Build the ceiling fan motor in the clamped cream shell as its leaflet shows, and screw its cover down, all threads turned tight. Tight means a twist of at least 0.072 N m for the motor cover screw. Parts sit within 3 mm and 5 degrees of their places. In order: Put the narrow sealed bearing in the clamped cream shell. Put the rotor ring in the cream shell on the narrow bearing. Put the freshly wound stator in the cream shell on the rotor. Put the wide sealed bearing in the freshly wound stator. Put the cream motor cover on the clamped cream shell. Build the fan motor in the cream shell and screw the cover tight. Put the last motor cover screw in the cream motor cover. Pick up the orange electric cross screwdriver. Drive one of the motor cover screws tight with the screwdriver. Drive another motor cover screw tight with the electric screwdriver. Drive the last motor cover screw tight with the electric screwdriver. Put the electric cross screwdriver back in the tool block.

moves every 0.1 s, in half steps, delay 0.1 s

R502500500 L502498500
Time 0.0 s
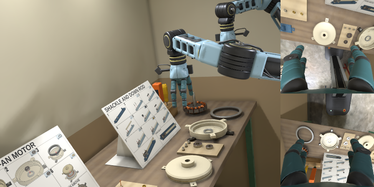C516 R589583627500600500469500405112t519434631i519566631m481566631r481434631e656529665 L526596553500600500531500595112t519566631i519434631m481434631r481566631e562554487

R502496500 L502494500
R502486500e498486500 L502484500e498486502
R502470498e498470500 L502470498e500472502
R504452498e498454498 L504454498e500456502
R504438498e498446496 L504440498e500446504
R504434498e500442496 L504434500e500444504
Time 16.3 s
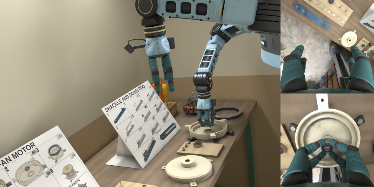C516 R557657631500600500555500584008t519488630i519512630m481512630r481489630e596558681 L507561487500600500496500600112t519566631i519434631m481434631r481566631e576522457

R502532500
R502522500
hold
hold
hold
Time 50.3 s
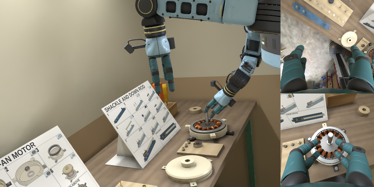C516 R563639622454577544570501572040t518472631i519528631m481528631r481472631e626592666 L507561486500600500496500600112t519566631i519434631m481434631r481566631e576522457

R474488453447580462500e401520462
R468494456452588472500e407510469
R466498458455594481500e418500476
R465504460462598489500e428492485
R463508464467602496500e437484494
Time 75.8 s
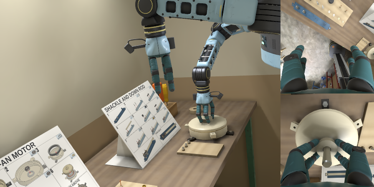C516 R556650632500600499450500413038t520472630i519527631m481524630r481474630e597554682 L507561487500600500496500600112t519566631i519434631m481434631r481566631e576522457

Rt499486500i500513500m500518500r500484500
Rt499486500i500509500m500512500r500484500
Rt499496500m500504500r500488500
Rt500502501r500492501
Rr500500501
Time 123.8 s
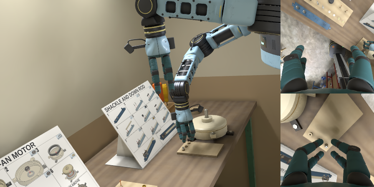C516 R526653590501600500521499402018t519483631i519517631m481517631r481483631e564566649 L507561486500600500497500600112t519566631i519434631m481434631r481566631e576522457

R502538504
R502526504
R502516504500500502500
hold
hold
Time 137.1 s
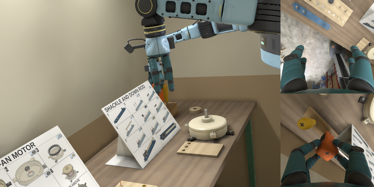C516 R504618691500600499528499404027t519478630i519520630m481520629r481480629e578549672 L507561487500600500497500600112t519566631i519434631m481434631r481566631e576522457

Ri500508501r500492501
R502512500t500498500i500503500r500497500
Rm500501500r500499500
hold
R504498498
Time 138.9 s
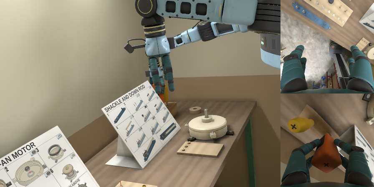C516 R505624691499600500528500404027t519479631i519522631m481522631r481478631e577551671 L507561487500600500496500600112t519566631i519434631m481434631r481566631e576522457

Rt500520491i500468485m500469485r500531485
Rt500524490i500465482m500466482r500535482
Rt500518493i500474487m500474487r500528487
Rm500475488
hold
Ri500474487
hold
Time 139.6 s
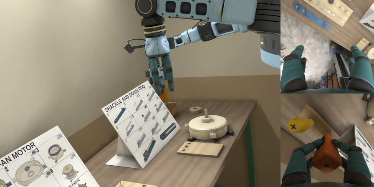C516 R504625691499600500528500404020t519482629i519518630m481517630r481482630e577551671 L507561487500600500496500600112t519566631i519434631m481434631r481566631e576522457

hold
hold
hold
R504494498
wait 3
R504472498
R504448498
R504410498
R505382495t499518493i500472486m500472486r500529485e510454515
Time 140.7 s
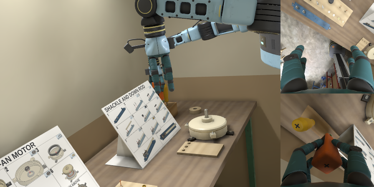C516 R504620691499600500528500404020t519482629i519518630m481517630r481482630e578550672 L507561487500600500496500600112t519566631i519434631m481434631r481566631e576522457

R507376493t499520491i500468483m500469483r500533482e512452513
R511388489t499523489i500465479m500465479r500536478
R519414473t499524488i500463477m500464478r500537477
R532440454
R551460425t499524489
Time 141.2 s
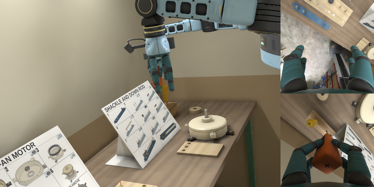C516 R506600689499600500528500404019t519482629i519518630m481517630r481482630e582542676 L507561487500600500496500600112t519566631i519434631m481434631r481566631e576522457

R566474401
R578492383
R583510375
R585530374
R581544377
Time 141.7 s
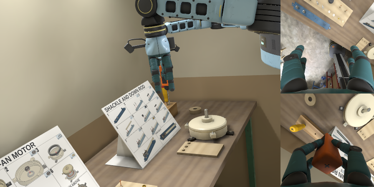C516 R518598669499600501528501404019t519482629i519518630m481517630r481482630e594541682 L507561487500600500496500600112t519566631i519434631m481434631r481566631e576522457

R578552381
R575554388
R563546407
R550534429
R531520456
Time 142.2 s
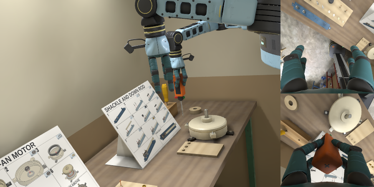C516 R532608648499600501528501404019t519482629i519518630m481517630r481482630e599544684 L507561487500600500496500600112t519566631i519434631m481434631r481566631e576522457

hold
hold
hold
hold
hold
hold
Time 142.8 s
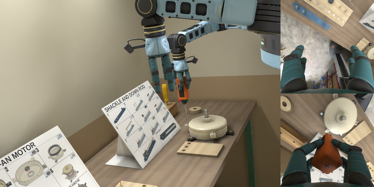C516 R534610644499600500528500404019t519482629i519518630m481517630r481482630e599544684 L507561487500600500497500600112t519566631i519434631m481434631r481566631e576522457

Re496492500
R502498500
R502500500
hold
hold
hold
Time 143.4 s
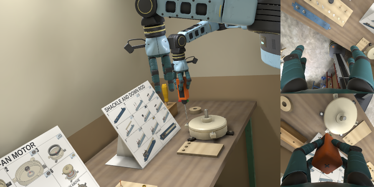C516 R534610644500600500528500404019t519482629i519518630m481517630r481482630e599543684 L507561487500600500496500600112t519566631i519434631m481434631r481566631e576522457

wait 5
R502506498
R500516498
R500522498
R500522498
R502518500t499523490i501463477m501464478r501537477
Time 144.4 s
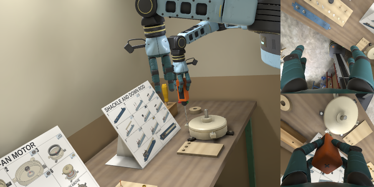C516 R534613644500600500528500404019t519482629i519518630m481517630r481482630e598544684 L507561487500600500496500600112t519566631i519434631m481434631r481566631e576522457

R502516500
R504512500
hold
hold
R500512502i501463477m501464478r501537477
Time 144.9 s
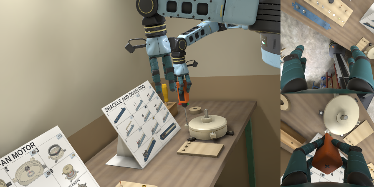C516 R534614643499600500528500404019t519482629i519518630m481517630r481482630e597544684 L508561486500600500496500600112t519566631i519434631m481434631r481566631e576522457

Ri501463477m501464478r501537477
R502512502i501463477m501464478r501537477
Ri501463478m501464478r501537477
R504512501i501463478m501464478r501537477
Ri501463477m501464478r501537477
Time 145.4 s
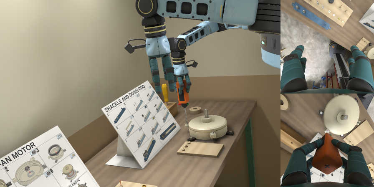C516 R533615643499600500528500404019t519482629i519517630m481517630r481482630e597544684 L508561486500600500497500600112t519566631i519434631m481434631r481566631e576522457

Ri501463477m501464478r501537477
Ri501463477m501464478r501537477
Ri501463477m501464478r501537477
Ri501463477m501464478r501537477
Ri501463477m501464478r501537477
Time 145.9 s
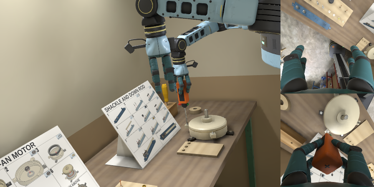C516 R533615643499600500528500404019t519482629i519517630m481517630r481482630e597544684 L508561486500600500496500600112t519566631i519434631m481434631r481566631e576522457

R502510502i501463477m501464478r501537477
Ri501463477m501464478r501537477
Ri501463477m501464478r501537477
R504510501i502463477m502464477r501537476
Ri502463477m502464477r502537476
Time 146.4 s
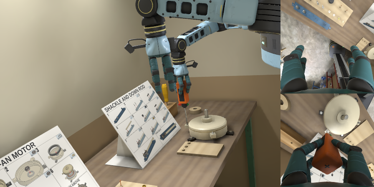C516 R533615643499600500528500404019t519482629i519517630m481517630r481482630e597544684 L508561486500600500497500600112t519566631i519434631m481434631r481566631e576522457

Ri502463477m502464477r502537476
Ri502463477m502464478r502537477
R502510502i502463477m502464478r502537477
Ri502463477m502464477r502537476
Ri502463477m502464477r502537476
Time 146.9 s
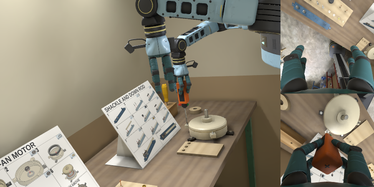C516 R533615643499600500528500404019t519482629i519517630m481517630r481482629e597544684 L508561486500600500496500600112t519566631i519434631m481434631r481566631e576522457

Ri502463477m502464477r502537476
Ri502463477m502464477r502537476
Ri502463477m502464477r502537476
Ri502463477m502464477r502537476
Ri502463477m502464477r502537476
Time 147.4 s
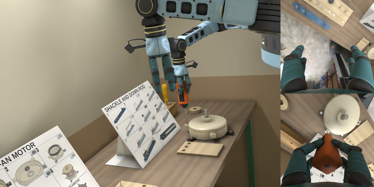C516 R533615643499600500528500404019t519482629i519517630m481517630r481482629e597545684 L508561486500600500496500600112t519566631i519434631m481434631r481566631e576522457

Ri502463477m502464477r502537476
Rt499522490i502463477m502464477r502537476
Ri502463477m502464477r502537476
R504508500i502463477m502464477r502537476
Ri502463477m502464477r502537476
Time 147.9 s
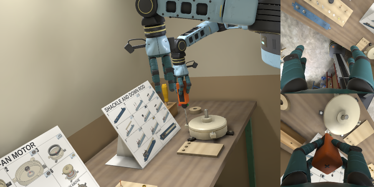C516 R533615643499600500528500404019t519482629i519517630m481517630r481482629e597545684 L507561486500600500497500600112t519566631i519434631m481434631r481566631e576522457

Ri502463477m502464477r502537476
R502508502i502463477m502464477r502537476
Ri502463476m502464477r502537476
R502508502i502463476m502464477r502537476
Ri502463477m502464477r502537476
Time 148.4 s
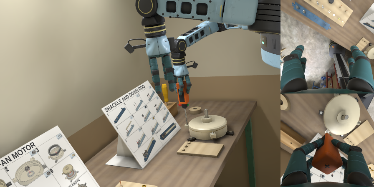C516 R533616643499600500528500404019t519482629i519517630m481517630r481482629e597545684 L508561486500600500496500600112t519566631i519434631m481434631r481566631e576522457

Ri502463477m502464477r502537476
Ri502463477m502464477r502537476
Ri502463477m502464477r502537476
Ri502463477m502464477r502537476
R504508501i502463477m502464477r502537476
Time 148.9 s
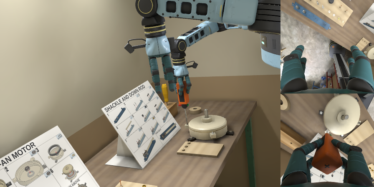C516 R533616643499600500528500404019t519482629i519517630m481517630r481482629e597545684 L507561486500600500496500600112t519566631i519434631m481434631r481566631e576522457

Ri502463477m502464477r502537476
Ri502463477m502464477r502537476
R502508500i502463477m502464477r502537476
Ri502463477m502464477r502537476
Ri502464477m502464477r502537476
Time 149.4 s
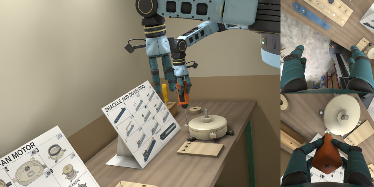C516 R533616644499600500529500404019t519482629i519517629m481517630r481482629e597545684 L508561486500600500496500600112t519566631i519434631m481434631r481566631e576522457

Ri502464477m502464477r502537476
Ri502464477m502464477r502537476
Ri502464477m502464477r502537476
Ri502465478m502464477r502537476
Ri502465478m502464477r502537476
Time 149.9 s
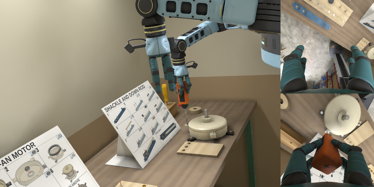C516 R533616644499600500530500405019t519481629i519517629m481517630r481482629e597545684 L508561487500600500496500600112t519566631i519434631m481434631r481566631e576522457

Ri502464478m502464477r502537476
R504508500i502464478m502464477r502537476
R504504500i502464478m502464477r502537476
R504498500500502500500i502464478m502464477r502537476
R504494500500498500500i502464478m502464477r502537476
R504492500500494500500i502464478m502464477r502537476
R504484500500492500500i502464477m502464477r502537476
R504476500i502464477m502464477r502537476
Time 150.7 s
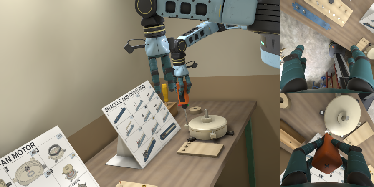C516 R533616644500600500532500405019t519482629i519517629m481517630r481482629e597545684 L507561487500600500496500600112t519566631i519434631m481434631r481566631e576522457

R504462498i502464477m502464477r502537476
R507452493i502464477m502464477r502537476
R512452482i502464477m502464477r502537476
R522458467500502500500i502464477m502464477r502537476
R539470443i502464477m502464477r502537476
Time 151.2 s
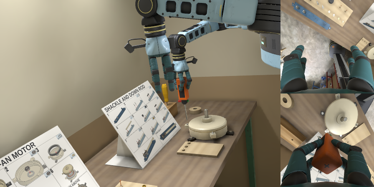C516 R534608642499600500535500406019t519482629i519517629m481517630r481482630e598543684 L507561487500600500496500600112t519566631i519434631m481434631r481566631e576522457

R556482414500504500500t499522491i502464477m502464477r502537476
R571490392500506498500i502464477m502464477r502537476
R582494379500506498500i502464477m502464477r502537476
R583500375498506498500i502464477m502464477r502537476e446504474
R581510377498506498500i502464477m502464477r502537476e438504470
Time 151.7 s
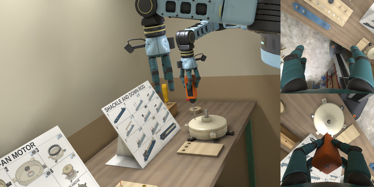C516 R544606627499600501532501405019t519482629i519517629m481517630r481482630e595544683 L507561487500600500496500600112t519566631i519434631m481434631r481566631e576522457

R571518394498506498500i502464477m502464477r502537476
R556524418i502464477m502464477r502537476
R540522447i502464477m502464477r502537476
R523514471i502464477m502464477r502537476
Ri502464477m502464477r502537476
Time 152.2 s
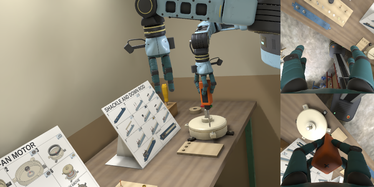C516 R556609607500600500529500404019t519482629i519517629m481517630r481482630e585545677 L507561486500600500497500600112t519566631i519434631m481434631r481566631e576522457

Ri502464477m502464477r502537476
Ri502464477m502464477r502537476
Ri502464477m502464477r502537476
Ri502464477m502464477r502537476
Ri502464477m502464477r502537476
Ri502464477m502464477r502537476
Ri502464477m502464477r502537476
R502498500i502464477m502464477r502537476
Ri503464477m502464477r502537476
Ri503464477m503464477r502537476
Ri503464477m503464477r502537476
Ri503464477m503464477r502537476
Ri503464477m503464477r502537476
Ri503464477m503464477r503537476
Ri503464477m503464477r503537476
Ri503464478m503464477r503537476
Ri503464478m503464477r503537476
R502498502i503464478m503464477r503537476
R502506504i503464477m503464477r503537476
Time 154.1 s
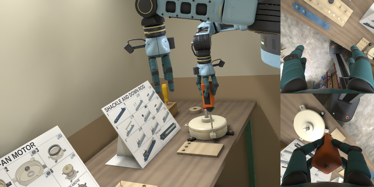C516 R557610605500600500529500404019t519482629i519517629m481517630r481482629e584546677 L507561487500600500496500600112t519566631i519434631m481434631r481566631e576522457

R504516503500500502500i503464477m503464477r503537476
R504522503i503464477m503464477r503537476
R504522501i503464478m503464477r503537476
R502518502i503464478m503464477r503537476
R502516500i503464478m503464477r503537476
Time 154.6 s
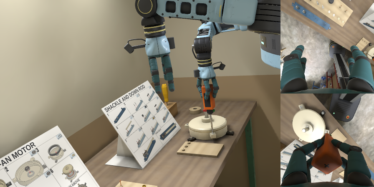C516 R557614606500600500529500404019t519482629i519517629m481517630r481482629e584547677 L507561487500600500496500600112t519566631i519434631m481434631r481566631e576522457

R502514500i503464477m503464477r503537475
Ri503464477m503464477r503537475
Ri503464477m503464477r503537475
Ri503464477m503464477r503537476
Rt500524488i500464478r500537478
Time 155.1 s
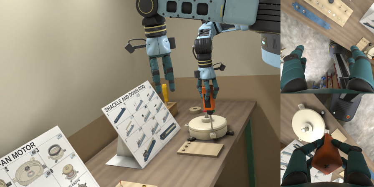C516 R557614606499600500529500404019t519482629i519517629m481517629r481482629e584547677 L508561486500600500496500600112t519566631i519434631m481434631r481566631e576522457

hold
hold
hold
hold
hold
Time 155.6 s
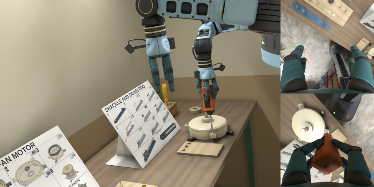C516 R557615606499600500529500404019t520483629i519517629m481517629r481482629e584547677 L508561486500600500497500600112t519566631i519434631m481434631r481566631e576522457

hold
R504512501
hold
hold
hold
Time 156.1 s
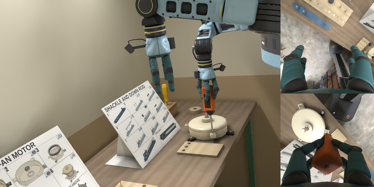C516 R557615606499600500529500404019t520483629i519517629m481517629r481482629e584547677 L508561486500600500496500600112t519566631i519434631m481434631r481566631e576522457

hold
hold
hold
R502510502
hold
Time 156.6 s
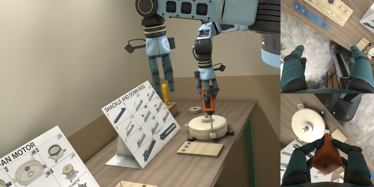C516 R557615606499600500529500404019t520483629i519517629m481517629r481482629e584548677 L507561486500600500496500600112t519566631i519434631m481434631r481566631e576522457

R502510502
hold
hold
hold
hold
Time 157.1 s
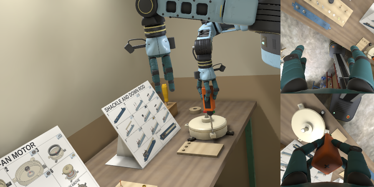C516 R557615606499600500529500404019t520483629i519517629m481517629r481482629e584548677 L508561486500600500496500600112t519566631i519434631m481434631r481566631e576522457

R502510502
hold
hold
hold
hold
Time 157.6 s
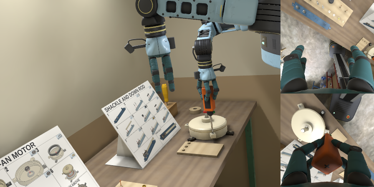C516 R557615606499600500529500404019t520483629i519517629m481517629r481482629e584548677 L508561486500600500496500600112t519566631i519434631m481434631r481566631e576522457

hold
hold
hold
R502508502
hold
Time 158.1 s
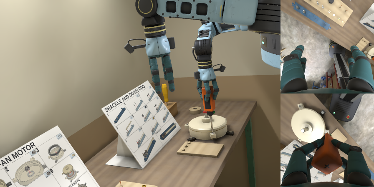C516 R557616606499600500529500404019t520483629i519517629m481517629r481482629e584548677 L507561486500600500496500600112t519566631i519434631m481434631r481566631e576522457

hold
hold
R502508502
hold
hold
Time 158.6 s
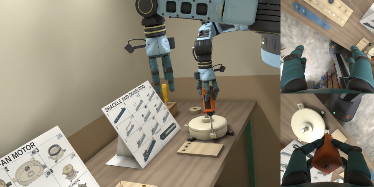C516 R557616606499600500529500404019t520483629i519517629m481517629r481482629e584548677 L508561486500600500496500600112t519566631i519434631m481434631r481566631e576522457

hold
hold
hold
hold
hold
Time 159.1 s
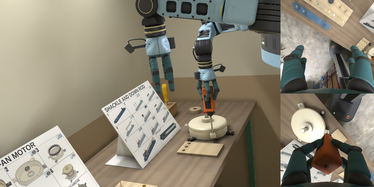C516 R557616606499600500530500405019t520482629i519517629m481517629r481482629e584548677 L508561486500600500496500600112t519566631i519434631m481434631r481566631e576522457

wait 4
R502510502
hold
hold
R502502502
R502496502502502500500
R502494502502496500500
R502490502500492500500
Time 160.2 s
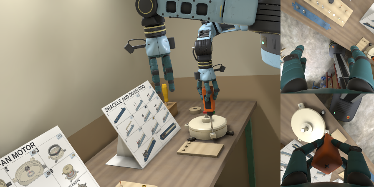C516 R557616606499600500531500405019t520482629i519517629m481517629r481482629e584548677 L507561486500600500496500600112t519566631i519434631m481434631r481566631e576522457

R502482502500492500500t499523489i501463477m501464477r501537477
R502474502
R504472500
R504484500
hold
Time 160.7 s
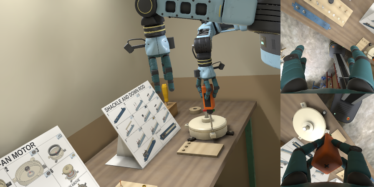C516 R558613606499600500535500406019t520482629i519517630m481517629r481482630e584547677 L507561487500600500497500600112t519566631i519434631m481434631r481566631e576522457

hold
hold
hold
R504494500 L504494500
R504482500e498482498 L504484500e496486502
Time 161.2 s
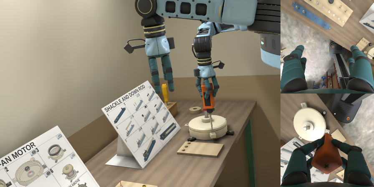C516 R557612606500600500535500406019t520482629i519517630m481517629r481482630e584547677 L507561487500600500497500600112t519566631i519434631m481434631r481566631e576522457

R502466500e498464498 L504468500e496470502
R502448500e498446498 L504450500e496452502
R502434500e498438500 L504434500e497440504
R504428500e500436500 L504428500e497436506
R504432500e500440500 L504434500e497440506
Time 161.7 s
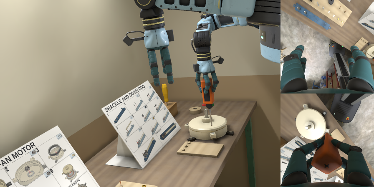C516 R557606606499600500535500406019t520482629i519517630m481517629r481482630e584540677 L507554486500600500496500600112t519566631i519434631m481434631r481566631e576516457

R502438500e500446500 L504442500e497446504
R502444500e498446500 L502446500e497448504
R502448500e498448498 L502450500e496450502
R502446500e498448498 L502448500e496448502
R502450500e498446498 L504452501e498448500
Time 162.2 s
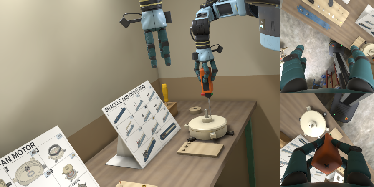C516 R557594606499600500535500406019t520482629i519517630m481517629r481482630e584529677 L507542486500600500497500600112t519566631i519434631m481434631r481566631e576504457

R502460500e498454498 L504462501e498454500
hold
hold
hold
Ri501463477m501464478r501537477
